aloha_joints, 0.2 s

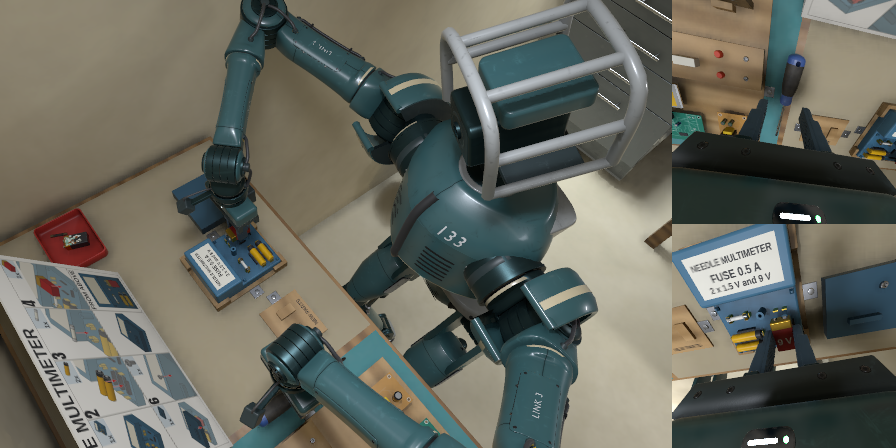R joints 115 54 -121 119 -80 73 44, 386 -222 66, -3 3 -100, 27 -96 -3, 25. L joints 122 35 -120 113 -69 71 80, 408 137 116, 0 0 -100, 22 -98 0, 45. Torso joints 356. Base. Camera 496 311 970, -29 -44 -85, -91 41 10
[2.128, 0.617, -2.095, 1.966, -1.211, 1.248, 1.392, 0.41, 2.003, 0.942, -2.111, 2.085, -1.398, 1.281, 0.770, 0.23, 0.356, 0.000, 0.000, 0.000]

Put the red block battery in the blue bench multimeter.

[2.128, 0.617, -2.095, 1.967, -1.211, 1.248, 1.392, 0.41, 1.954, 0.955, -2.096, 2.016, -1.308, 1.271, 0.679, 0.00, 0.356, 0.000, 0.000, 0.000]
